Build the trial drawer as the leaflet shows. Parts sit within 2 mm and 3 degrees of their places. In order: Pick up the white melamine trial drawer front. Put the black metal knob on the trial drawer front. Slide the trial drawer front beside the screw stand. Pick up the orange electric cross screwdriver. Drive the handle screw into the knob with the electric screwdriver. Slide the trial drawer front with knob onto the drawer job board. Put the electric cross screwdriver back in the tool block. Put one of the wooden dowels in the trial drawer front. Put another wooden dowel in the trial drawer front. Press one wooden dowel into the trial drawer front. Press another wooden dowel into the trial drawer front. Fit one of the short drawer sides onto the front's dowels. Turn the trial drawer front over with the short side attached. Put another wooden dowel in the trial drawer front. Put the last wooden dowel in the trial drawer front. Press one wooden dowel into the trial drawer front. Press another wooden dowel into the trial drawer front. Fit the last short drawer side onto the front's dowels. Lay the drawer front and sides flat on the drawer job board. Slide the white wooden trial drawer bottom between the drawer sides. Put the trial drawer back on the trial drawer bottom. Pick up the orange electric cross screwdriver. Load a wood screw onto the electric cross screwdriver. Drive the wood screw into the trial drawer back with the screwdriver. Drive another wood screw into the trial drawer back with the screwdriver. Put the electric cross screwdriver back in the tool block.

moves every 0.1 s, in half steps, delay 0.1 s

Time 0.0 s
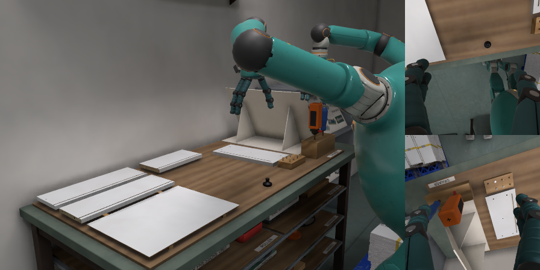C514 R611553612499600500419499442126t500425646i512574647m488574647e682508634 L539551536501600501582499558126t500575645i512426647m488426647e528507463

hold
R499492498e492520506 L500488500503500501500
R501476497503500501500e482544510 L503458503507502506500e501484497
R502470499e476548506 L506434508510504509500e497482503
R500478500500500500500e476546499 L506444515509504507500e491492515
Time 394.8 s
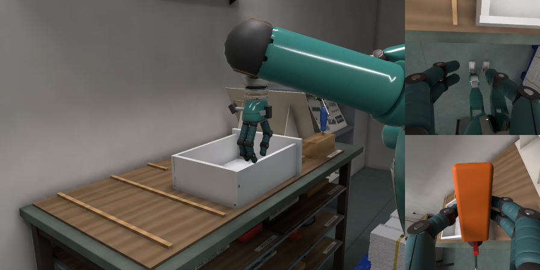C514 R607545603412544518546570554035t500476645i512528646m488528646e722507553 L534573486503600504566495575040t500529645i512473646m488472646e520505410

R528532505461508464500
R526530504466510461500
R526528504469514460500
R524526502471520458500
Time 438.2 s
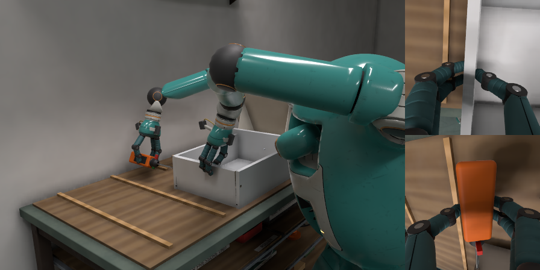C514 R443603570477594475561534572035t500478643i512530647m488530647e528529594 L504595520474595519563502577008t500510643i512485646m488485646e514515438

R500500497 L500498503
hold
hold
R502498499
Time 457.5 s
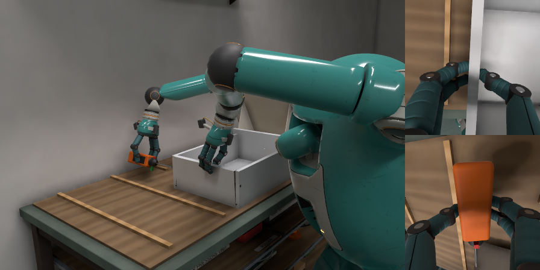C514 R442603571479594474560533573035t500476644i512529646m488529647e527534594 L503593519474594523565499576008t500515644i512490646m488490646e513515434

R500502500
R505500496
R505498496 L500510500
R505498496
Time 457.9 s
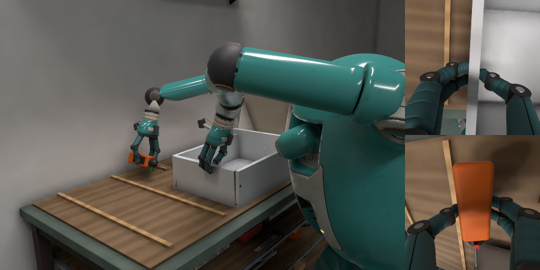C514 R442603571479594474560533573035t500476644i512529646m488529647e527535594 L503593519474594523565499576008t500515644i512490646m488490646e513515434

hold
hold
hold
R505498496 L498512501
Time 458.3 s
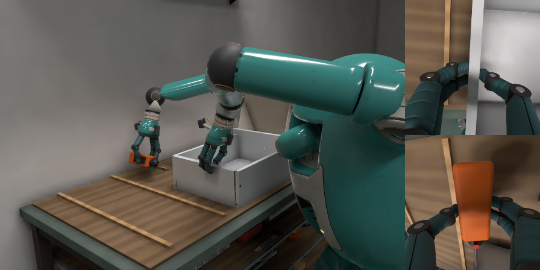C514 R442603571479594475560533573035t500476644i512529646m488528647e528534594 L503593519474594523565499576008t500515644i512490646m488490646e513515434

R508498491 L497512502
R512500489
R512502486 L494512505
R515502484 L492512506
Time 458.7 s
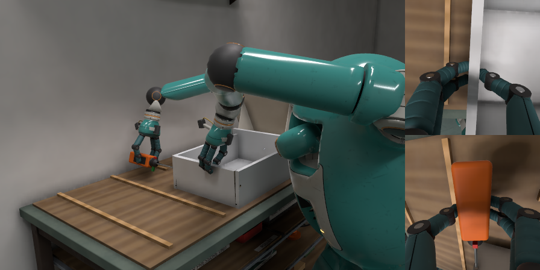C514 R443603571478595476561532573035t500476645i512528646m488528646e529533595 L504594519474594523565499576008t500515644i512490646m488490645e513515435

R518500481 L490512507
R517502480
hold
hold
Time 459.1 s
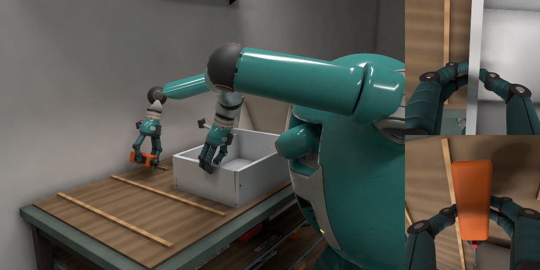C514 R443602571477595477561532573035t500475645i512528646m488528646e529533595 L504594519475594523565499576008t500515644i512490646m488490645e513515435

hold
hold
R514504482
R509504486 L485510504
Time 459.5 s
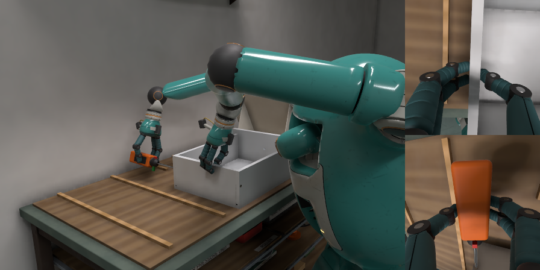C514 R443602570477595477561532573035t500475645i512528646m488528646e529533595 L504594519475594523565499576008t500516644i512491645m488491645e513515435

R503504490 L488510501
R498504497 L490510500
R494502499 L493510500
R496500501 L493510500500500500500
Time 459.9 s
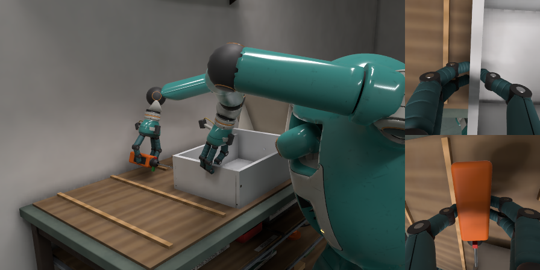C514 R443603570479595475560533573035t500475645i512528646m488528646e528534595 L504594519475594523565499576008t500516644i512491645m488491645e513515435

L496510501
hold
hold
R495500504 L496506501
R492500509 L496502501
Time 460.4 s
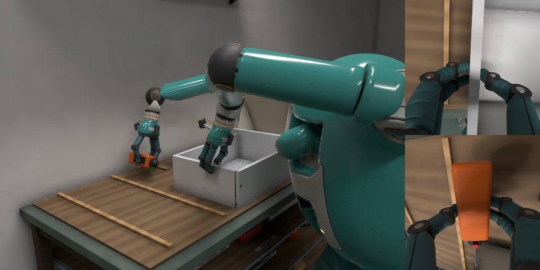C514 R442603570479594475560533573035t500475645i512528646m488528646e528534594 L504594519475594523565499576008t500516644i512491645m488491645e513515435

R487498512
R487492510
R492460506 L501502502
R497428502
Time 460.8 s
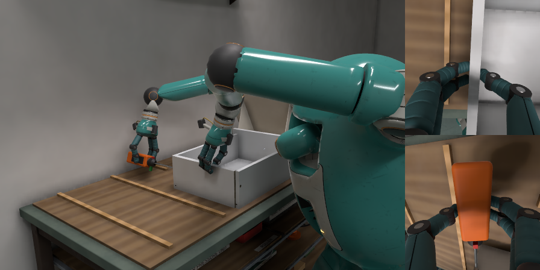C514 R440603572479594474560533573035t500475645i512528646m488528646e526535593 L503594519475594523565499576008t500516644i512491645m488491645e513515435

R498414501e503462500 L504502502
R506420498e506462501 L505502504
R527434490 L504502502
R550454480
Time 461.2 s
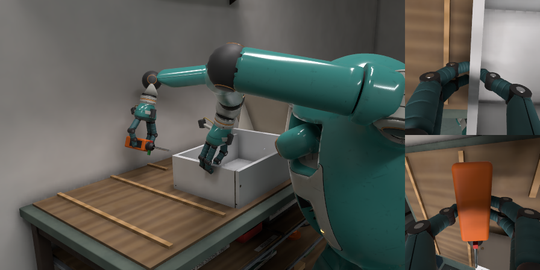C514 R440586573479594474560533573035t500475645i512528646m488528646e527528594 L504594519474594523565499576008t500516644i512490645m488491645e513515435

R570478473
R576490471
R579498469
R578500467
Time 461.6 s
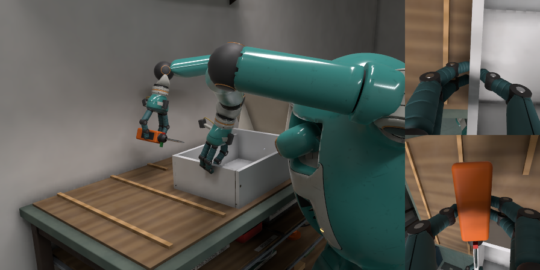C514 R454580567478594475560533573035t500475645i512528646m488528646e539518598 L504594519475594523565499576008t500516644i512490645m488491645e513515435

R567504470
R552508476499500498500
R528506487
hold
